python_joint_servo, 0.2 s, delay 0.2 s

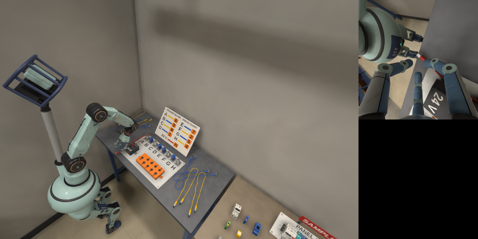R joints -5 24 110 8 72 10, 298 61 60, -57 9 -81, 80 -14 -58, 27, tips 0 -22 147, 18 11 147, -19 11 147. Torso joints 262. Base. Camera -3 -928 1191, 55 54 -64, 74 -67 7
arm.servo_j([-0.084, 0.417, 1.923, 0.134, 1.262, 0.171])
arm.gripper.move(0.027)
arm.move_thumb(0.000, -0.022, 0.147)
arm.move_index(0.018, 0.011, 0.147)
arm.move_middle(-0.019, 0.011, 0.147)
torso.move(0.262)
base.move(0.000, 0.000, 0.000)

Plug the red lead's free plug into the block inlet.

arm.servo_j([-0.083, 0.427, 1.930, 0.133, 1.240, 0.169])
arm.move_index(0.019, 0.011, 0.147)
